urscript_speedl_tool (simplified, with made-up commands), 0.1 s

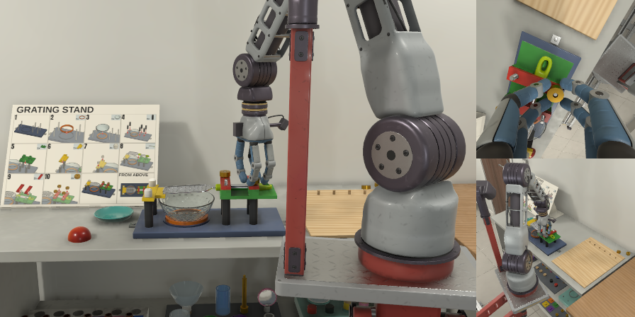R 39 310 1156, 0 100 0, 46 0 -89, 13, tips 18 -14 147, 18 15 147, -18 15 147, -18 -15 147. Base. Camera 1281, 0 22 97, 100 0 0

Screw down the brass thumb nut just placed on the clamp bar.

speedl(in_tool([0.000, 0.000, 0.000, 0.00, 0.00, 0.11]), a=5)
rq_move(246)
set_thumb([0.000, 0.019, 0.000])
set_index([0.000, -0.015, 0.000])
set_middle([0.000, -0.015, 0.001])
set_ring([0.000, 0.015, 0.000])
set_base([0.000, 0.000, 0.00])
